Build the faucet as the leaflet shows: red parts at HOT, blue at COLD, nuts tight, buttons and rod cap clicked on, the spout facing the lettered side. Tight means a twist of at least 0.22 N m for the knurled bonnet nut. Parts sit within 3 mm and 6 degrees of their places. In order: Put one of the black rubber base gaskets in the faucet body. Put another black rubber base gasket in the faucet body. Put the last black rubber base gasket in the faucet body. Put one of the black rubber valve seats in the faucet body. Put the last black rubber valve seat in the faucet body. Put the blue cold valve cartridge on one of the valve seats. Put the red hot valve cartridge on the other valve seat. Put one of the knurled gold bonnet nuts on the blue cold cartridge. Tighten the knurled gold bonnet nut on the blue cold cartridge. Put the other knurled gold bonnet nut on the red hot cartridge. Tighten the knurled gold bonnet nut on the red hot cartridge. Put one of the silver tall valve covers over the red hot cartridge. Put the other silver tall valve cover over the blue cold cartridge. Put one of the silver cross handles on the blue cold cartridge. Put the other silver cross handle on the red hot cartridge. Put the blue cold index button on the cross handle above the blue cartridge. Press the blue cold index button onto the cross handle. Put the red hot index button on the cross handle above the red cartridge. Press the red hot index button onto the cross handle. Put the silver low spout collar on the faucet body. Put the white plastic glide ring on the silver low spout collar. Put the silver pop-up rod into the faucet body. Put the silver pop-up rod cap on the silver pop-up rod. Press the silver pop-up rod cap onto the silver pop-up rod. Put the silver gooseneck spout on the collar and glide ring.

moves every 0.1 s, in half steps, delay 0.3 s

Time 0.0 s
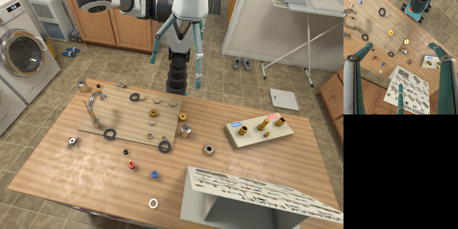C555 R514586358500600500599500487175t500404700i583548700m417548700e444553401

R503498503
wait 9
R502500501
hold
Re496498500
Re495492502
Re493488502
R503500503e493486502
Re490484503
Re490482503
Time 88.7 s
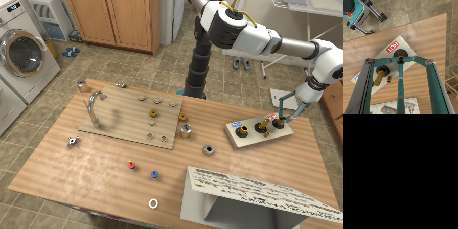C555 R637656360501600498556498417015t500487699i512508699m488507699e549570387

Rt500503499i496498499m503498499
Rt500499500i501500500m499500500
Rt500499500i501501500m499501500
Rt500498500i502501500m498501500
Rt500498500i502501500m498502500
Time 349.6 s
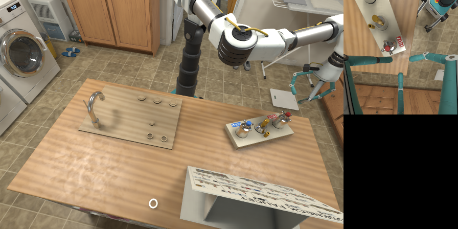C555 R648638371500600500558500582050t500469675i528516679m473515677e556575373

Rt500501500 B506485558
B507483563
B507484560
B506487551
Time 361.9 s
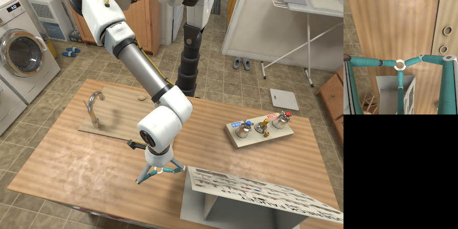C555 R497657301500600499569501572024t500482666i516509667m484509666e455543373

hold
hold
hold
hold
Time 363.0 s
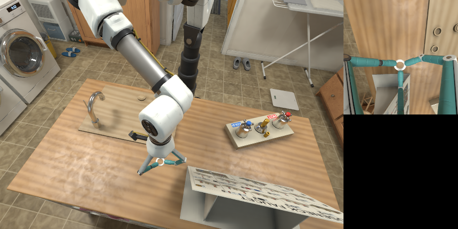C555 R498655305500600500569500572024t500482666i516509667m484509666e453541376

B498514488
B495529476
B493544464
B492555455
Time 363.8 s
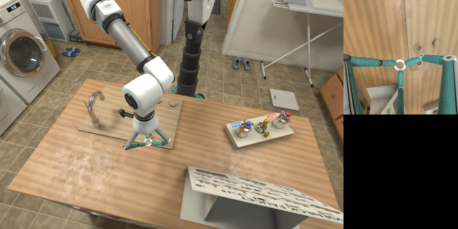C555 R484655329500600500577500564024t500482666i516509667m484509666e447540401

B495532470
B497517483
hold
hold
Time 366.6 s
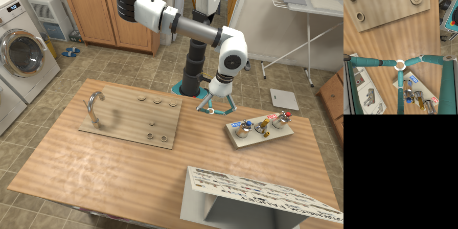C555 R552649358499600499584502554024t500481666i516509667m484509666e473561408

R644488500
R644490500
R644490498498498499500
R644490498
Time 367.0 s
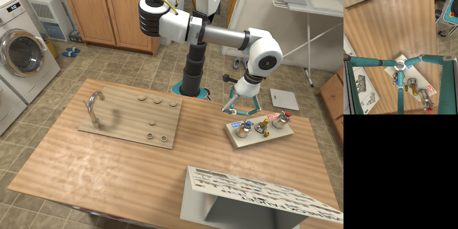C555 R576648357498600498583503555024t500482666i516508667m484509667e491568398

R640494498497498501500
R629502500
R594520502
R555534502
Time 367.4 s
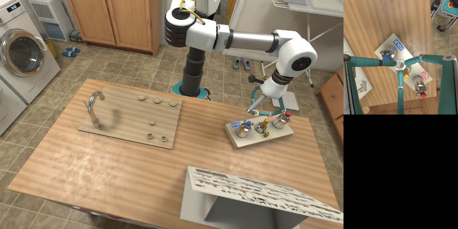C555 R599647356498600498583503556024t500482666i516508667m484509667e512573393

R521530502e523510502
R506520502
hold
R500502504t500503499i496498498m504497498
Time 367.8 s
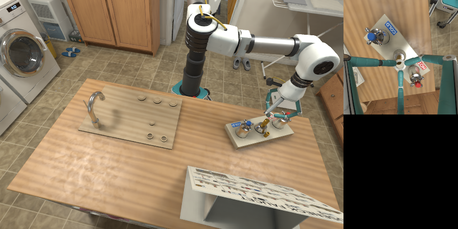C555 R614650356497600498583504556024t500482666i516508667m484509667e529576392

hold
R499500504
hold
hold
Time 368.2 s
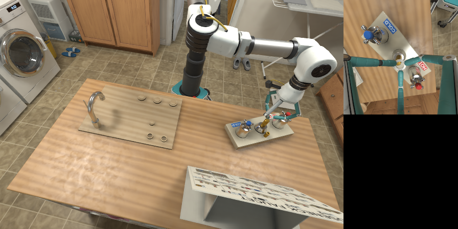C555 R614652355498600497583504556024t500482666i516508667m484509667e530577392

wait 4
R499496504
hold
hold
hold
R499506497503500497500
R499514491505500493500
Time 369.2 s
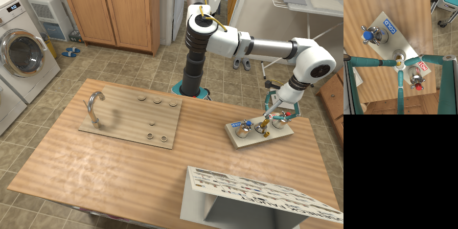C555 R614653356498600497583503556024t500482666i516508667m484509667e530577392

R497516490
R498510495503500497500
hold
hold
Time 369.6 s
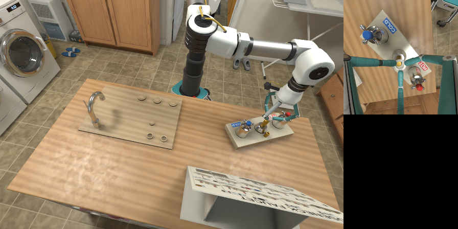C555 R614654355500600499583501556024t500482666i516508667m484509667e529577392

hold
R501498503
hold
hold
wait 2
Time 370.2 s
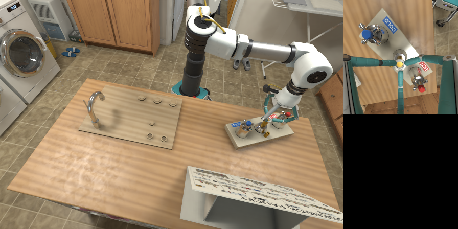C555 R614655354500600500583500556024t500481666i516508667m484509667e529578392

R501498503
R503502503
R503508503
R501516503
R499530502
R500548504t500502500i495499498m504496497
R500562504
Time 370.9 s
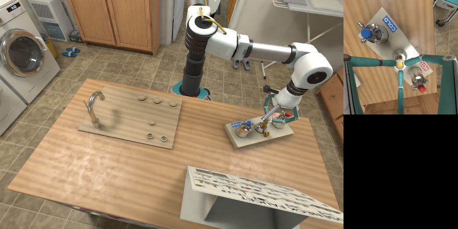C555 R614656354500600500583500556024t500481666i516508667m484509667e530578392

R503566503t500503500i496498499m503499499
R501536503m501501501
Rt500504499i499498500m502501501
Ri498498500
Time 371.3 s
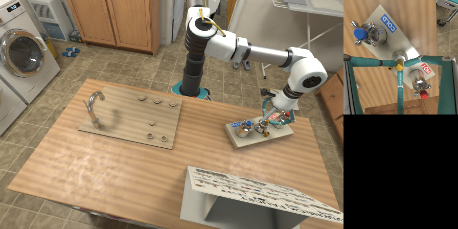C555 R614662354500600500583500556018t500482666i512508665m487506665e531581393

Rm502499500
Rt500503500
Rm501499499
Rt500501500i499499500
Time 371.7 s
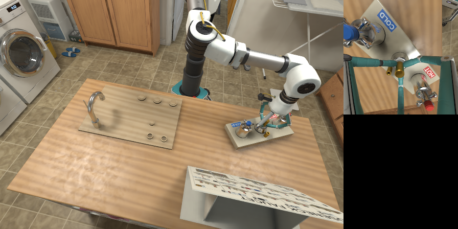C555 R614667354501600500583500556016t500483666i511507666m488507666e531583393

R500498504t500500499i499500500m500501500
R500496504t500499500i501500500m499501500
R500492504t500498500i502501500m498501500
R501490503t500498500i503501500m497501500
R501490503t500497500i503502500m497501500
R499482502t500493501i508505501m493504501
R499466504m493504501
R499442502t500497501i506503501
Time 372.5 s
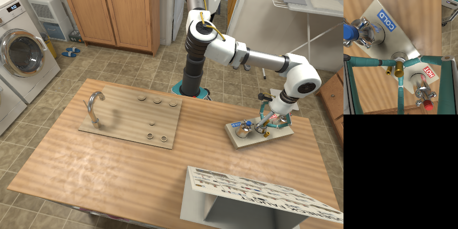C555 R614666354500600500583500556021t500480666i513508666m487508666e531583393

R499420502m497502501e492466493
R499406504
R500400504
R500410504
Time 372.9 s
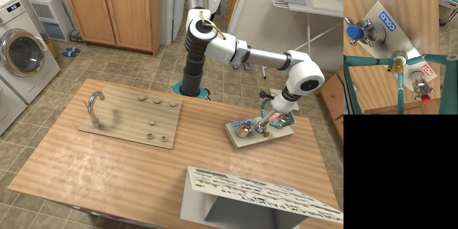C555 R614662354501600500583500556037t500474667i520512667m479512666e530581393

R499426502
R499450502
R499472504
hold
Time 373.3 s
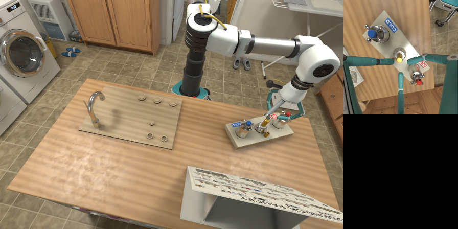C555 R614648354501600500583500556038t500475667i521512667m478513667e529575392

hold
hold
hold
Rt500497504i503502504m498501504
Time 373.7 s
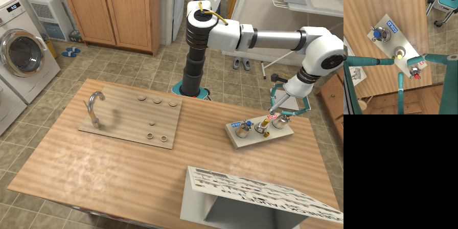C555 R614642354500600500583500556038t500475667i521512667m478513667e529573391

Rt500482518i515509518m485509518
Rt500456530i537521530m463521530
Rt500442526i546526527m454526527
Rt500453513i539522514m462522514
Ri525514503m475514503
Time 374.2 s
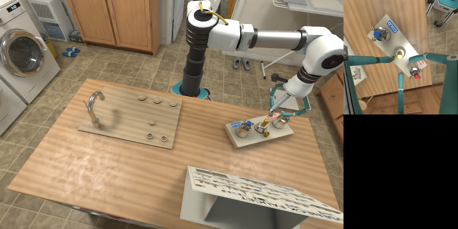C555 R614642354500600500583500556061t500463680i531518679m469518680e529573391

Rt500490499i513508499m487508499
hold
Rt500498500
R488492504t500507500i495497500m505497500
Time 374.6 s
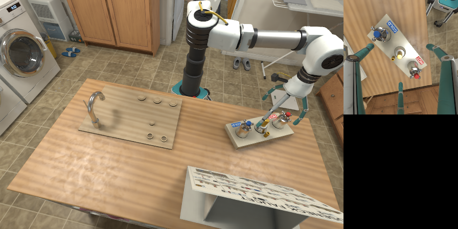C555 R614642354500600500583500556173t500406700i580546700m420546700e529573391

R468482505500502500500t500513500i489494500m510494500
R438478506500506500500t500512500i489494500m510494500
R410478511500508500500t500511500i490494500m510494500
R388484513500510500500t500512500i490494500m510494500
R379486514500510500500t500512500i490494500m510494500
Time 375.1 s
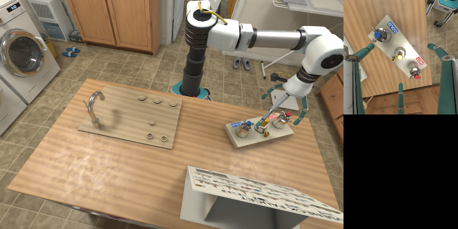C555 R613641354500600500583500556166t500411699i578545700m422545700e528573391

R375488514500512500500t500512500i490494500m510494500
R375488512500512500500t500512500i490494500m510494500
R375488512502512501500t500512500i490494500m510494500
R375490514502510501500t500512500i490494500m510494500
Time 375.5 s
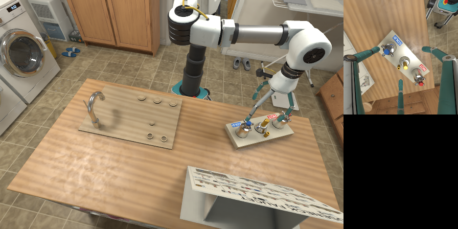C555 R597638355501600499586500552135t500427699i564537699m435537700e512571392

R377488513502510501500t500512500i489494500m510494500
R377488515502510501500t500512500i489494500m510494500
R377488513502512501500t500512500i490494500m510494500
R375488514500512500500t500512500i490494500m511494500
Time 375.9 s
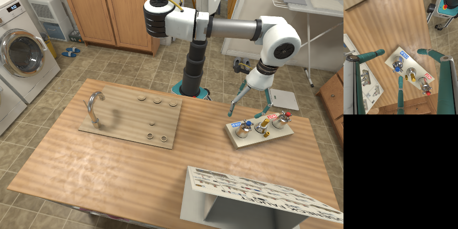C555 R577637357501600499589500546106t500442699i552530699m448530700e493567397

R375488514500512500500t500512500i490494500m511494500
R375486514499510502500t500512500i490494500m511494500
R375488512502510501500t500512500i490494500m511494500
R377488513502512501500t500512500i490494500m511494500e422464569
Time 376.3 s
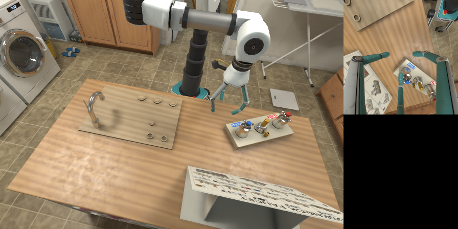C555 R557636359501600500591499541076t500458699i539522699m460523700e477561405

R375488512500512500500t500512500i490494500m511494500
R377488515500512500500t500505500i490494500m511494500
R375488512499512502500t500505500i496498500m505497500
R377490513501510503500i496498500m504497500
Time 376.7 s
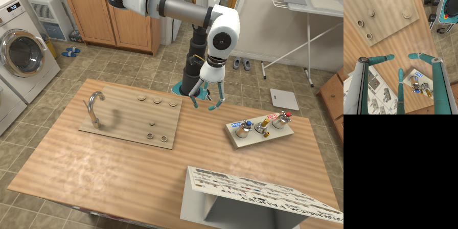C555 R537634360501600500594499535045t500473700i526515700m474515700e463554416

R377490513500510500500t500504499i497498499m503498499
R375488512500510500500t500508497i489494496m511494496e453476572
R375488514500512500500t500501500i499499500m501499500
R375488514500512500500t500505499i494497498m506497498
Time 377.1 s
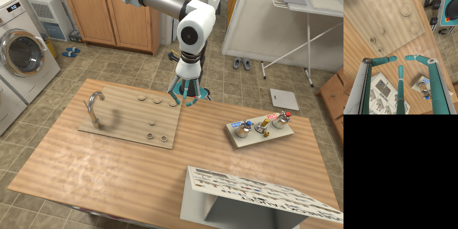C555 R517633362501600500596500529027t500482700i518510700m483510700e452548428

R375490512501512503500t500496502i504502502m495503502
R375488512499512502500t500497501
R377488513499512502500i504502502m495503502
R377488513500510500500e478494552
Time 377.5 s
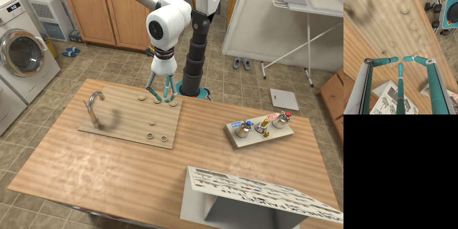C555 R497631364501600500597499523015t500486698i513507698m489506698e445544440

R375488512500510500500
R375488512500510500500
R375488512499512502500
R377488513499512502500
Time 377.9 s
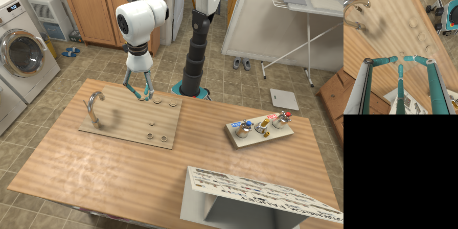C555 R477630365500600500599500517021t500483699i515508699m485509699e441541450

R377488513499512502500
R378490511500512500500
R378490511502510501500
R378490511501510503500e497514501
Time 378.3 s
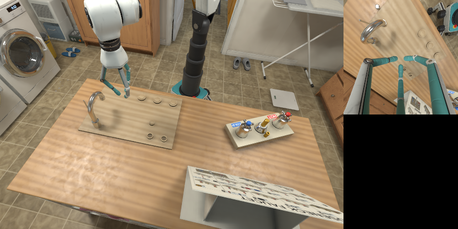C555 R457629367501600500599499511022t500483699i515508699m485509699e438540458

R378490511499510502500
R380494512499510502500
R388512513499510502500
R408540510499508502500
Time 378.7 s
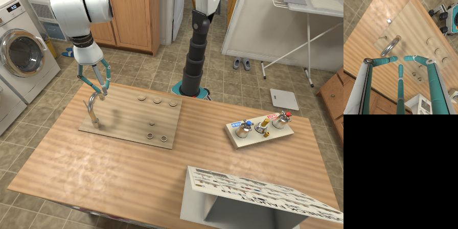C555 R436627369501600500600499505022t500483699i515508699m485509699e437539461

R435560507499506502500
R464566505
R484554502
R497532501499502502500
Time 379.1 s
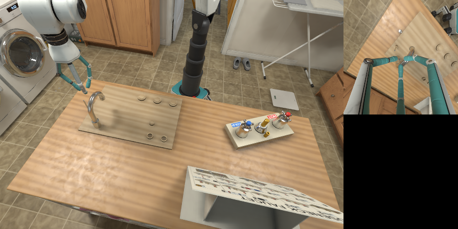C555 R418629370501600500600499499022t500483699i515508699m485509699e437542461

hold
hold
hold
hold
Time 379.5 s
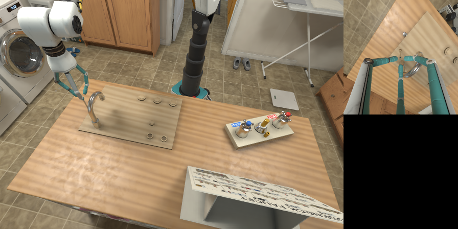C555 R413639371500600500600500498022t500483699i515508699m485509699e437545460

hold
hold
R506498500
R508498501
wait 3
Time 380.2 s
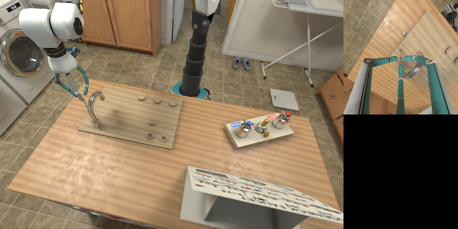C555 R413639371500600500600500497022t500483699i515508699m485509699e437545460

R502520501
R500542500
R500554500
R500548500
R502530501
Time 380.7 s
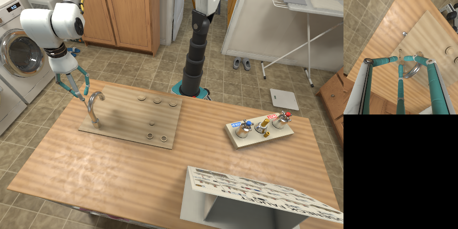C555 R413640371500600500600500497022t500483699i515508699m485509699e437545460

R504514501500500500500
hold
hold
hold
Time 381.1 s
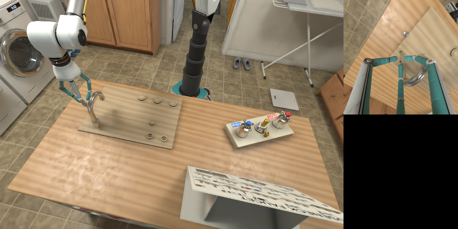C555 R413648370500600500600500497022t500483699i515508699m485509699e437548458

Rt500503500i498499500m502499500
R504496501t500505500i496498500m504497500
hold
Rt500505500i496498500m504497500
Rt500505500i496498500m504498500
